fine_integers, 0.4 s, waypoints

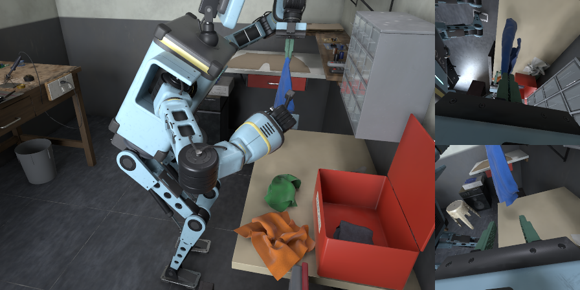R 420 -92 197, -1 91 -41, 100 0 -2, 50. L 421 122 373, 1 -43 -90, 100 0 1, 2. Base. Camera 430 -1146 672, -19 85 -49, 97 22 0
42036,-9160,19711,-15198,-15040,-9637,5001,42091,12158,37319,19728,19731,-4335,175,0,0,0

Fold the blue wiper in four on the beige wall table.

42035,-9158,19712,-15198,-15037,-9633,5001,42091,12156,37323,19727,19725,-4336,0,-19,-4,0
